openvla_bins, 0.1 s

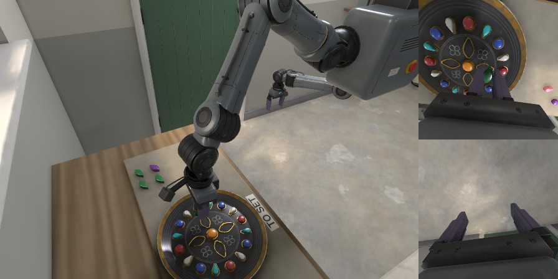R 425 -219 1574, 0 77 64, -88 30 -36, 94. L -22 189 654, 1 77 64, -42 -58 70, 22. Base. Camera 1410, -1 -77 -64

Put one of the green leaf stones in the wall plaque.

128 128 128 128 128 128 255 126 138 120 127 126 127 53 128 128 128
